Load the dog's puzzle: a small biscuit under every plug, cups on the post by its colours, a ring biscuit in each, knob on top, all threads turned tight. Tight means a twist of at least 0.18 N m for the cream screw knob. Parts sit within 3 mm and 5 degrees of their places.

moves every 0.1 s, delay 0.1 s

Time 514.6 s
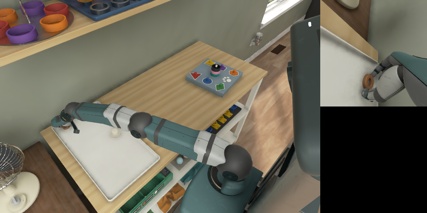C547 R370721427494589546401500488021t515521624i516571625m506544574e480655374

Rt500502500i500497500
Rt500505499i500493498m500500497
R501499501
R508492504500501500500t500507499i500493499m500500497
R517485508500502500500m500500497
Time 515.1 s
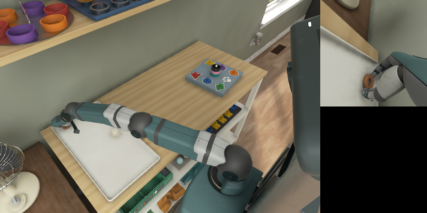C547 R370721427494589546401500488019t515522624i515569625m506544572e480655374

R531481514500504500500m500500497
R542484520500505500500i501494499m500500497
R548487523500506500500
R551491524499507499500m500500497
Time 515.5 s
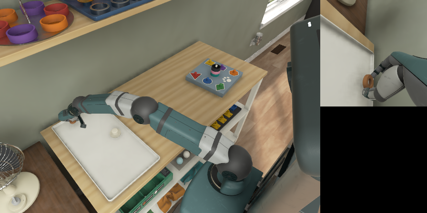C547 R382714433496588547400499493018t515523624i515569626m506544569e485634376

R551493524499507499500
R551493525500507499500t501507499i501493499m500500497
R551493526500508499500
R551494526499508500500
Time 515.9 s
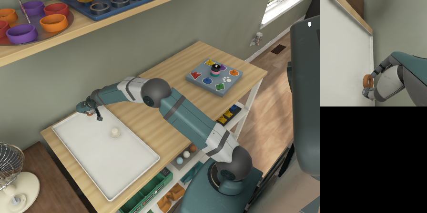C547 R403710443501588547400499503017t515524624i515568625m506544566e495618379

R551494526500508500500
R551494526500508499500
R551494526500508499500
R552494526500509499500
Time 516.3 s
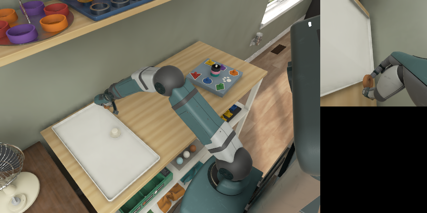C547 R425708454506589546401499515017t515524624i516567626m506544565e505608382

R551493526500509500500
R551494526500509500500
R551494526499510499500
R552494526499510499500
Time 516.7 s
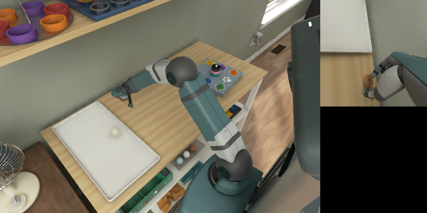C547 R447705464512589545404499528016t515524624i516567626m506544564e515602385

R552494526500510500500
R552494525500510500500
R552493525500510499500
R551493526500509499500
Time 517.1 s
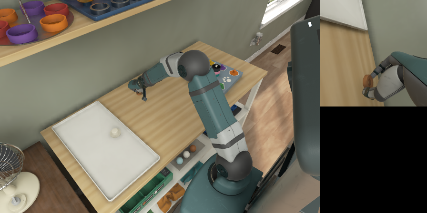C547 R469703474519589542409500542016t515524624i516567626m506544564e524598387

R552494526500510500500
R552494526500510500500
R553494525500510500500
R552494525500510500500
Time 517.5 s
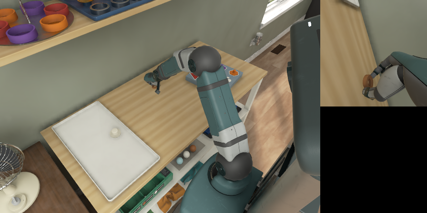C547 R490700485525589538416500555016t515524624i516567626m506544564e533597390

R552494525500510500500
R552494526500510499500
R552493526500509499500
R553493525501509500500
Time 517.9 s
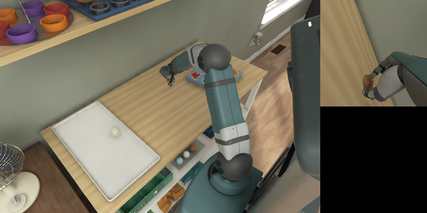C547 R512697496530589534426500567016t515524624i516567626m506544564e541597393

R553493525501510500500
R552494525500509500500
R552495525500509500500
R552494525500509500500
